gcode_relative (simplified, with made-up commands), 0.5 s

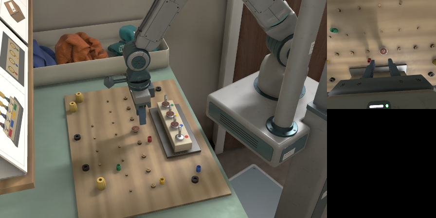R 253 419 77, -1 -2 -100, 93 -37 0, 38. Base. Camera -543 916 867, 63 -46 -63, -59 -81 0

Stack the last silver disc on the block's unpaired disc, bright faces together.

G91 G1 X9.6 Y9.4 Z-23.0
